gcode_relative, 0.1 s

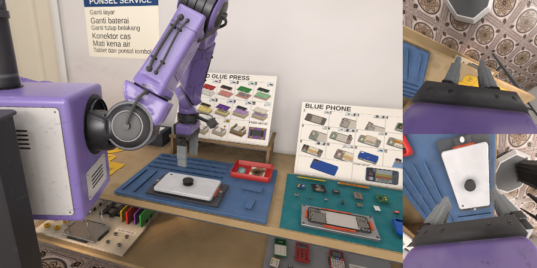R 393 -338 139, 1 1 -100, -96 30 0, 94. L 327 73 141, 0 0 -100, 0 100 0, 40. Camera -515 -399 527, 95 2 -32, 2 -100 1

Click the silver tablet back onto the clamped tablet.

M2
